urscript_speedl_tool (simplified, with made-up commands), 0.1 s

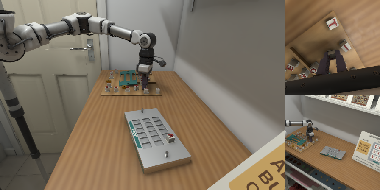R 28 301 692, 0 100 1, -25 1 -97, 17. Base. Camera 329, 2 45 89, 100 -5 0

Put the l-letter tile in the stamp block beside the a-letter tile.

speedl(in_tool([0.006, 0.028, -0.126, -0.01, -0.01, -0.10]), a=5)
rq_move(255)
set_base([0.000, 0.000, 0.00])
